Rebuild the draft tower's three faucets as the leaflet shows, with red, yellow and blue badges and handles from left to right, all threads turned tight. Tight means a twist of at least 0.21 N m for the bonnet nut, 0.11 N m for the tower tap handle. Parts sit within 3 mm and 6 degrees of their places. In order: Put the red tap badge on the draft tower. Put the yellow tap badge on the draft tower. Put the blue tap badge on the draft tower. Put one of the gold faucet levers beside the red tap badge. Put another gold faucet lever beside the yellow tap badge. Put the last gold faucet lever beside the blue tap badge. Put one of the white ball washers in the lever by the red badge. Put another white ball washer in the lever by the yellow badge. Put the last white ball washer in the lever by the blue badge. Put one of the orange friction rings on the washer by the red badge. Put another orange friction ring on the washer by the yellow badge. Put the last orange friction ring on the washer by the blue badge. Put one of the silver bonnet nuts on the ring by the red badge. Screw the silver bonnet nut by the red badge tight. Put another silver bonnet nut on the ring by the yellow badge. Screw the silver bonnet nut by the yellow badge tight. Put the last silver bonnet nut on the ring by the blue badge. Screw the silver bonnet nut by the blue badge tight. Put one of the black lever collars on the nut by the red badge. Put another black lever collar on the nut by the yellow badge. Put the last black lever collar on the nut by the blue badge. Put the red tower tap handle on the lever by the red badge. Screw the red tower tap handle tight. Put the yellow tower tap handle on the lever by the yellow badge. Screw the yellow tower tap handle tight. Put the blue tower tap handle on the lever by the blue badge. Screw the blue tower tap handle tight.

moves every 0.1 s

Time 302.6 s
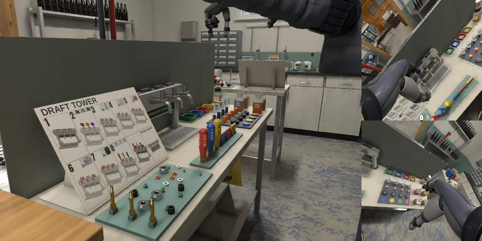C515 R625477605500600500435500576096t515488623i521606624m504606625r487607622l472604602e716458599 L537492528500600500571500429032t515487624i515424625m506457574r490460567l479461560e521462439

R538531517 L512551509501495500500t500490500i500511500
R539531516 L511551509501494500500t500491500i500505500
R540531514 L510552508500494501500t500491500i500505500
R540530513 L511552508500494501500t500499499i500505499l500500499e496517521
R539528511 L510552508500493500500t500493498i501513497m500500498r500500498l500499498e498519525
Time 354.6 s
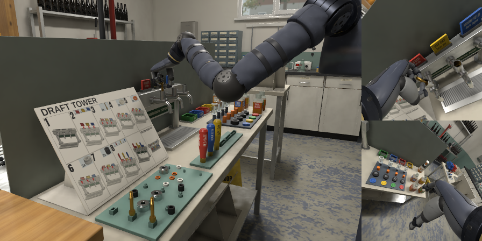C515 R659503616500600500435500576096t515488623i521606624m504606625r487607622l472604602e750479578 L481543528493600506590509456004t518468606i519442608m506456564r490458557l478459552e536529446

Lt500503500i499493500m500501506r500502503l501502503
Lm500501507r501503504l500501503
Lm500500506r500501502l501502503
Lm500500504r500500502l501502503
L500495500r500500502l501501503
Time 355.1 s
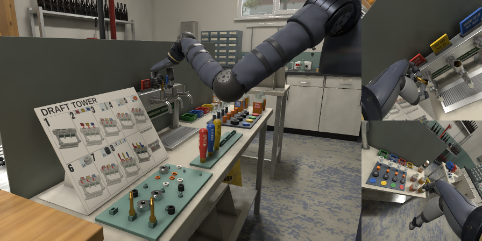C515 R659503616500600500435500576096t515488623i521606624m504606625r487607622l472604602e750479578 L481543528493600506590509456010t518471606i518435608m506457572r490460561l479461556e536529446

L500488500m500500501r500500502
L500481499r500500502
L500479496r500500502l500500501
L499483486r500500502l500500501
L497490471r500500502
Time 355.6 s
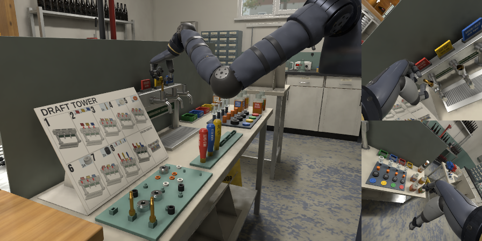C515 R659503616500600500435500576096t515488623i521606624m504606625r487607622l472604602e750479578 L481535526493600506590509456010t518471606i518435608m506457574r490460565l479461559e534526446

L496499456499500499500
L496504447
L496507444
L496509444499500499500
L496512446
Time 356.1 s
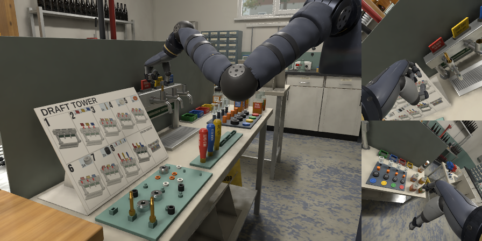C515 R659503616500600500435500576096t515488623i521606624m504606625r487607622l472604602e750479578 L479537499494600505590507456010t518471606i518435608m506457574r490460566l479461559e539523421

L496513447499500499500
L495515446
L495516446499500499500
L496518446499500498500
L496518446
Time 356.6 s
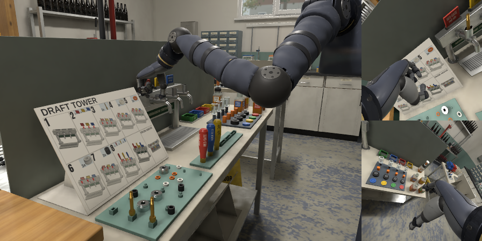C515 R659503616500600500435500576096t515488623i521606624m504606625r487607622l472604602e750479578 L476545470496600504590506456010t518471606i518435608m506457574r490460566l479461559e552524402

L496519447498500499500
L496520447
L496520447499500499500
L496521447499500499500
L496521448498500499500
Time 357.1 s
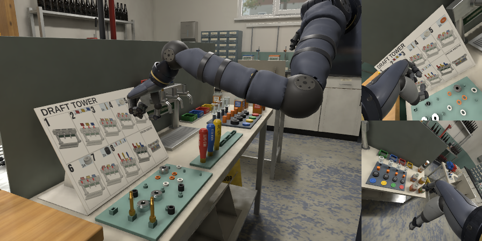C515 R659503616500600500435500576096t515488623i521606624m504606625r487607622l472604602e750479578 L474554444497600503590504456010t518471606i518435608m506457574r490460566l479461559e566528395

L496522449
L496523449499500499500
L496524449
L496524449499500499500
L496525450
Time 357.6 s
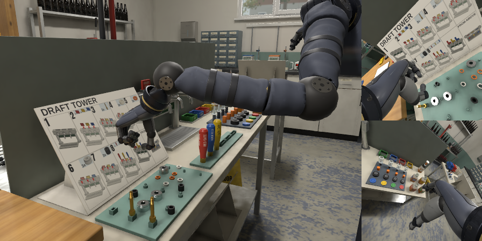C515 R659503616500600500435500576096t515488623i521606624m504606625r487607622l472604602e750479578 L472566417499600501589502455010t518471606i518435608m506457574r490460566l479461559e571528392

L496525452
L496525456499499500500
L497522466
L498518477499500500500
L499512487
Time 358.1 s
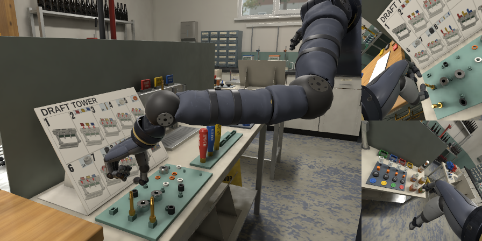C515 R659503616500600500435500576096t515488623i521606624m504606625r487607622l472604602e750479578 L470580393500600501590500456010t518471606i518435608m506457574r490460566l479461559e568527393

L500506495
hold
hold
hold
hold
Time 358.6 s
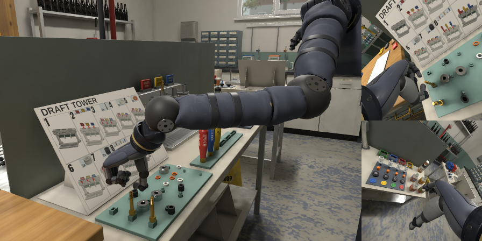C515 R659503616500600500435500576096t515488623i521606624m504606625r487607622l472604602e750479578 L470581392500600500590500456010t518471606i518435608m506457574r490460566l479461559e568528394

L499506501
L499512502
L500515502
L500515501
L500514500
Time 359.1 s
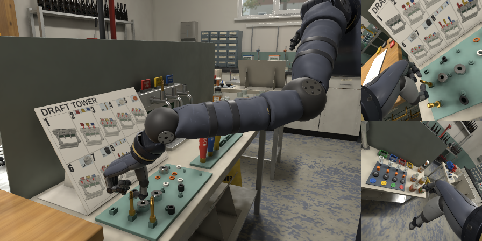C515 R659503616500600500435500576096t515488623i521606624m504606625r487607622l472604602e750479578 L470588393500600500590500456010t518471606i518435608m506457574r490460566l479461559e567529396

L500513500
L500511500
L500508500
L500504500
hold
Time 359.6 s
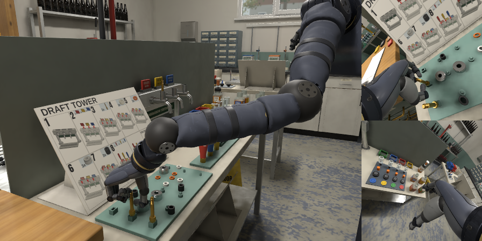C515 R659503616500600500435500576096t515488623i521606624m504606625r487607622l472604602e750479578 L470592393500600500590500456010t518471606i518435608m506457574r490460566l479461559e566530398

hold
Lt500495500i501505500
hold
Li501506500
Li500505500
Lt500499500i500505500
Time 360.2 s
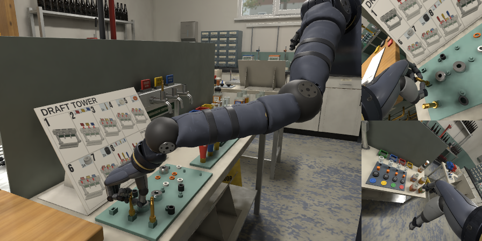C515 R659503616500600500435500576096t515488623i521606624m504606625r487607622l472604602e750479578 L470592393500600500590500456001t518466607i519442608m506457574r490460566l479461559e566531398

Lt499498500i500506500
Lt500497500i501506499
Lt500500499i500502498
Lt501497497i501503497m500500498r500500497l500499498
Lm500500497l501500497
